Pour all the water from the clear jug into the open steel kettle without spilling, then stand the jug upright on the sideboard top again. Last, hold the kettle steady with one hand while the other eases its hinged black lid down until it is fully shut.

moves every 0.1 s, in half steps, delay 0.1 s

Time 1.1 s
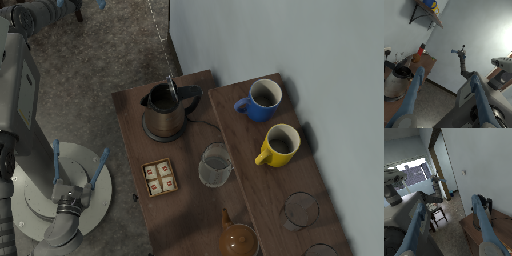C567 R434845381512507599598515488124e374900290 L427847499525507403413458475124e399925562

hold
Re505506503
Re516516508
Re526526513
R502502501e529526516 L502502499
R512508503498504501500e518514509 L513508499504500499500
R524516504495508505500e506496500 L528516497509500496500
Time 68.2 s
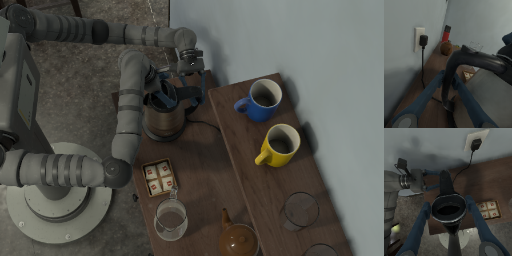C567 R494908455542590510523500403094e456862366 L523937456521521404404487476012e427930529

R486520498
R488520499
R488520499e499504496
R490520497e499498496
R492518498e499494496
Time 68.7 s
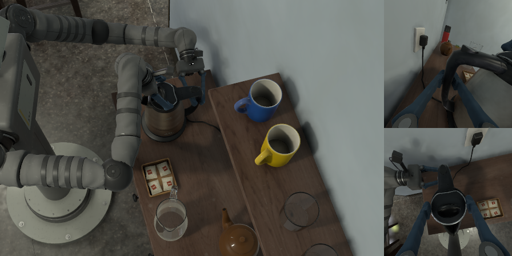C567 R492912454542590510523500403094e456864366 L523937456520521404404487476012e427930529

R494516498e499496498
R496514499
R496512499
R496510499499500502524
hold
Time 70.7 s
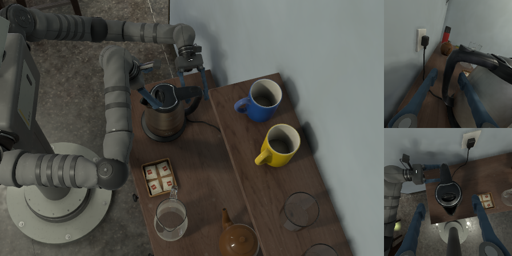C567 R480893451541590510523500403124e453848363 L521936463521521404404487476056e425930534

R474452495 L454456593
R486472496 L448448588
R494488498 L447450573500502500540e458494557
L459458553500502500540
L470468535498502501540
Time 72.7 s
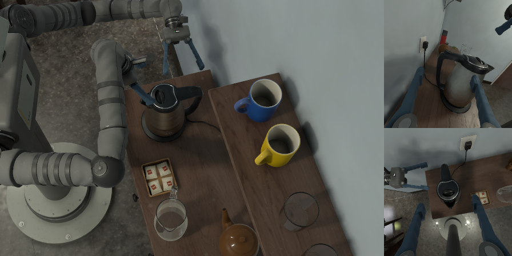C567 R477887451541591510523500403124e452843362 L510924482521520404404486476124e415928549

hold
hold
hold
hold
hold
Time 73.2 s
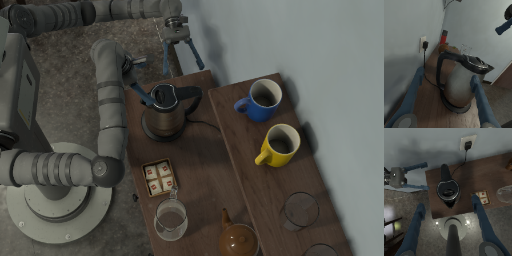C567 R477887451541591510523500403124e452843362 L510924482521520404404486476124e415928549

done
